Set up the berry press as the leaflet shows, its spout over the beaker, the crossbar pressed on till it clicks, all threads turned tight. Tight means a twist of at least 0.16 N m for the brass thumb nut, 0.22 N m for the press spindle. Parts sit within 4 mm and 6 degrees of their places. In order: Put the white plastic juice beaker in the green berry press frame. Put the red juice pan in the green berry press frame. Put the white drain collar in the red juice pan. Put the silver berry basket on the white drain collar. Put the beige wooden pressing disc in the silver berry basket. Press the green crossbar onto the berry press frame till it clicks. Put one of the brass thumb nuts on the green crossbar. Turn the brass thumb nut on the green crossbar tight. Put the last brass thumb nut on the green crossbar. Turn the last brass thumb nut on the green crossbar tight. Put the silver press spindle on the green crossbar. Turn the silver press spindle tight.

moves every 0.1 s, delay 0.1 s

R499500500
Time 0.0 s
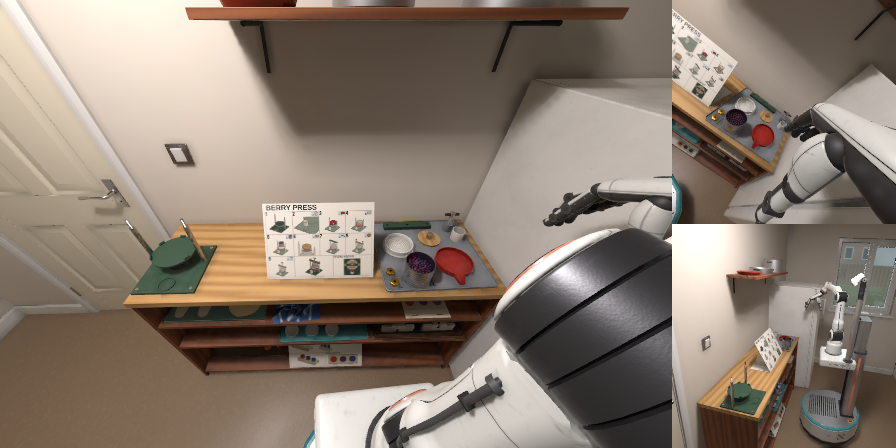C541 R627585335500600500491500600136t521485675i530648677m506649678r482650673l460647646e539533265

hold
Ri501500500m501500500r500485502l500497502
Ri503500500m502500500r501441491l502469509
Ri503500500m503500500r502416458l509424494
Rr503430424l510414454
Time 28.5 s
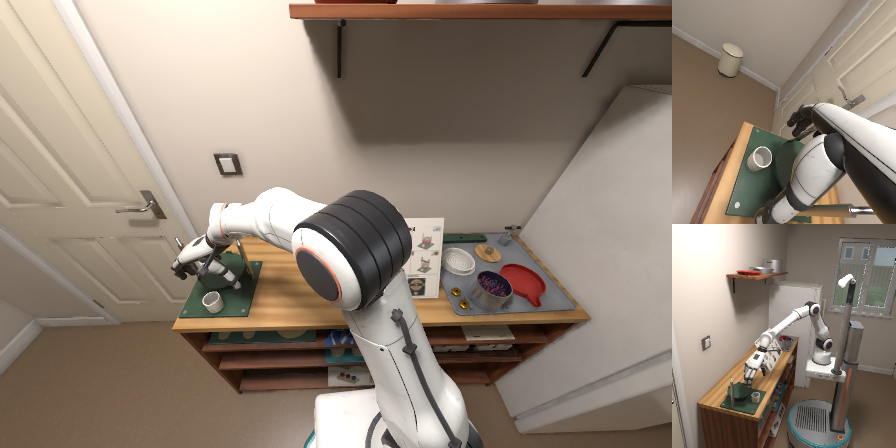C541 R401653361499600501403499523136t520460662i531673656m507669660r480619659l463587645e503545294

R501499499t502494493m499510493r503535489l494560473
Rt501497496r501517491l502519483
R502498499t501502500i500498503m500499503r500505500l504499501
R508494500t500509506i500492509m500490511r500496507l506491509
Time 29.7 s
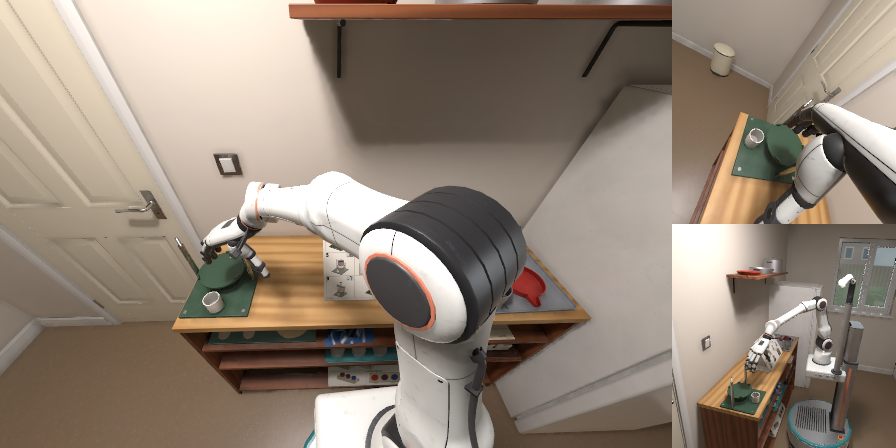C541 R432634364498600502406497534136t521472668i530659671m506658673r482659667l460655641e524535279

R547471504499510499500t500502501i500497501
R548471503499510499500t500502500i500496502m500498501
R548471504499510498500t500498499i500499501m500499500
R549472504499510498500t500502501
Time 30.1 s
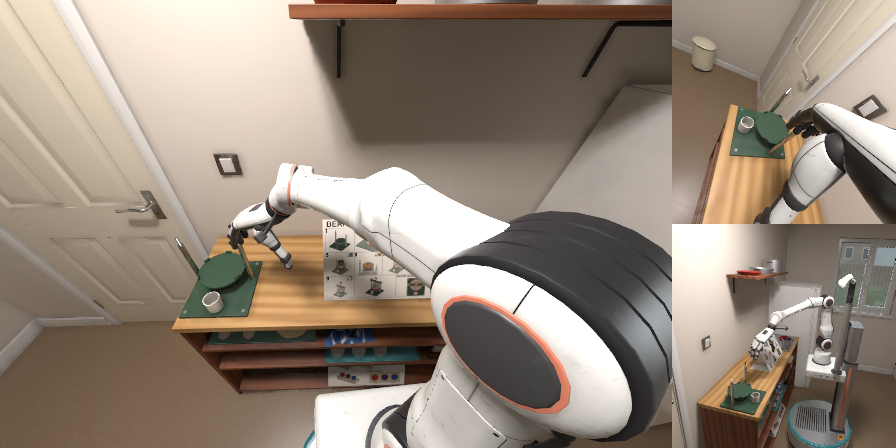C541 R449623365497600502411497546136t521474669i530655673m506656674r482658668l460655641e534533266

R549473504499510498500t500508503i500498500m500498500
R550475504500510498500t500503502i500501499m500501499
R550477505500510498500t500502500i500498500m500499500
R551478505499509498500t500497500i500502500m500502500
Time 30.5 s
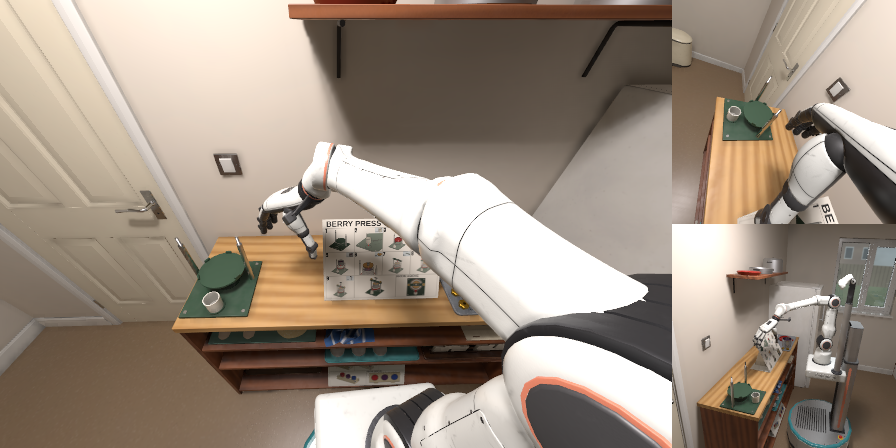C541 R470612367498600502419497559136t521479671i530655673m506656673r482658668l460655641e539533254

R552479505499510498500t500501501i500501500m500500501
R553480505499510499500t500506502i500498500m500498500
R553481505499510499500t500499500i500501500m500500499
R553483506499510498500m500501499
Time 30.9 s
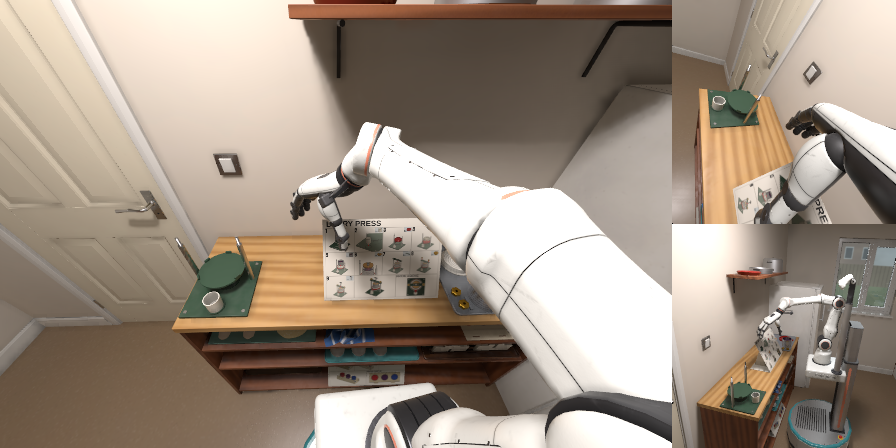C541 R493603369497600502429497570136t522481672i530654673m506655674r482658668l460655641e537535246

R553485506499510498500m500502500
R553486506499510498500
R554487507499510498500
R554489507499510498500
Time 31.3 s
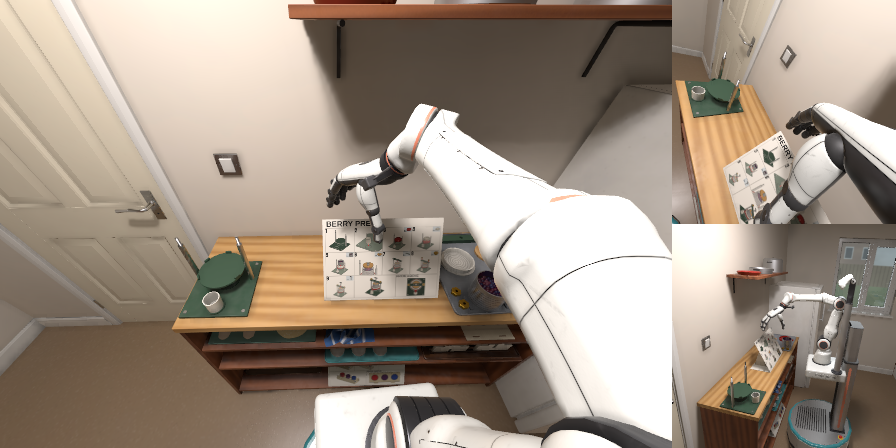C541 R516596372498600502441497580136t521477671i530657673m506657674r482658668l460655641e533535245

R554490506499510498500
R554491506499510499500
R555492506500510499500
R555494507499510498500
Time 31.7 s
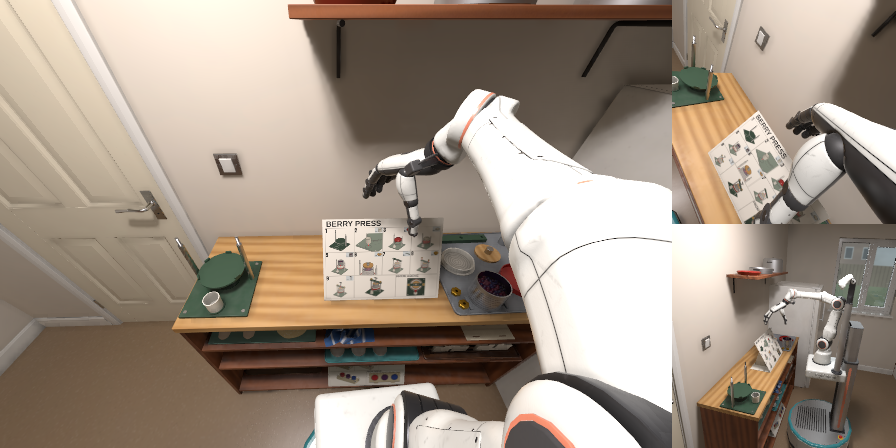C541 R539592375498600502454497588136t521477671i530657673m506657674r482658668l460655641e530534249

R555495507499510498500
R555498507499510498500
R556499506500510499500
R556502506500510499500
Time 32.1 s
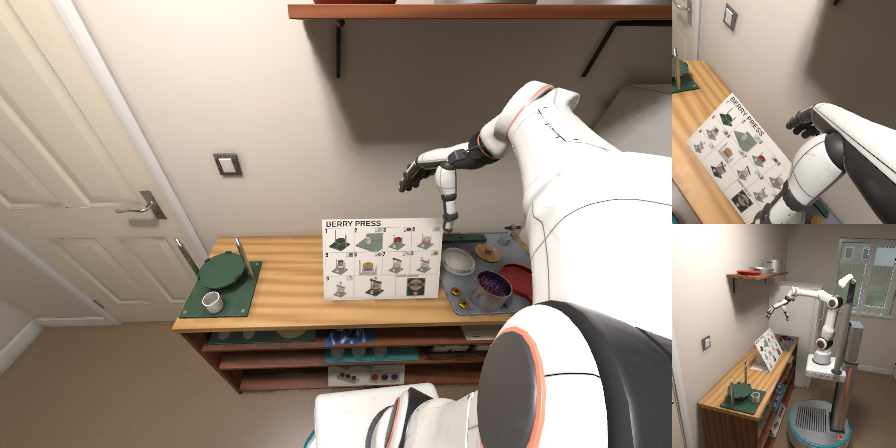C541 R563590377499600501467498594136t521477671i530657673m506657674r482658668l460655641e531533257

R555505506500510498500
R555509506500511498500
R553511506500511499500
R552514506500510499500
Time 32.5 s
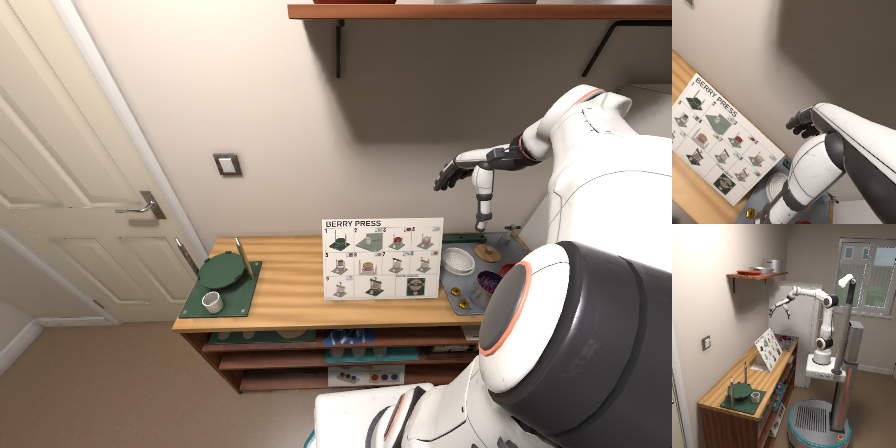C541 R587593380499600502482498598136t521477671i530657673m506657674r482658668l460655641e537533266

R552518506500510499500
R551522505500510498500
R548524505500510498500
R547527505500511498500
